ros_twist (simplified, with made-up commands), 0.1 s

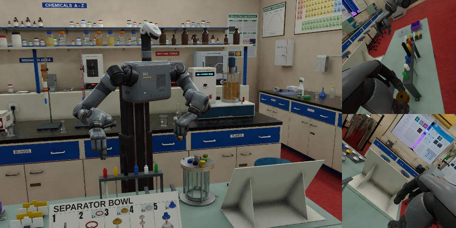R 450 -528 297, 31 -14 -94, 85 -39 34, 19, tips 17 22 123, 26 71 125, 6 43 75, -13 40 67. L 470 -89 305, -13 -1 -99, -5 100 0, 9, tips 18 -28 123, 25 -64 125, 6 -45 64, -14 -43 57. Base. Camera 1610 -1080 730, -76 62 -20, 63 77 -2

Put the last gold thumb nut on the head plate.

right_twist: {linear: {x: 0.000, y: 0.000, z: 0.000}, angular: {x: 0.00, y: 0.00, z: 0.00}}
right_gripper: {position: 0.019}
right_thumb: {thumb_x: 0.000, thumb_y: 0.000, thumb_z: 0.000}
right_index: {index_x: 0.000, index_y: 0.000, index_z: 0.000}
right_middle: {middle_x: 0.000, middle_y: 0.000, middle_z: 0.000}
right_ring: {ring_x: 0.000, ring_y: 0.000, ring_z: 0.000}
left_twist: {linear: {x: 0.122, y: -0.046, z: -0.128}, angular: {x: 0.01, y: -0.01, z: 0.57}}
left_gripper: {position: 0.000}
left_thumb: {thumb_x: 0.000, thumb_y: 0.000, thumb_z: 0.000}
left_index: {index_x: 0.000, index_y: 0.000, index_z: 0.000}
left_middle: {middle_x: 0.000, middle_y: 0.000, middle_z: 0.000}
left_ring: {ring_x: 0.000, ring_y: 0.000, ring_z: 0.000}
cmd_vel: {linear: {x: 0.000, y: 0.000}, angular: {z: 0.00}}
